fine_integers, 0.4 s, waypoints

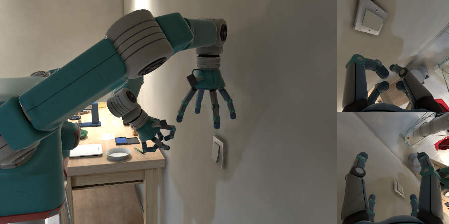R 490 -157 1358, 0 0 -100, 0 100 0, 126, tips 0 -73 123, 72 0 123, 0 72 123, -72 0 123. L 431 38 1209, 66 12 -74, -9 -97 -24, 6, tips 0 0 123, 19 0 91, 0 -19 91, -19 0 91. Camera 191 -951 1585, 23 94 -25, 97 -24 1
49006,-15675,135776,-10,-31404,1,12610,0,-7254,12323,7235,0,12329,0,7235,12329,-7235,0,12329,43115,3809,120879,-27472,2517,-10297,577,0,-15,12330,1911,0,9124,0,-1931,9093,-1911,0,9126

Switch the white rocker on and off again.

49008,-15683,135771,-11,-31411,-5,12610,0,-7253,12323,7235,0,12329,0,7235,12329,-7235,0,12329,50601,857,118020,-24460,3555,-14517,575,0,3,12364,1881,0,9203,0,-1923,9125,-1880,0,9204
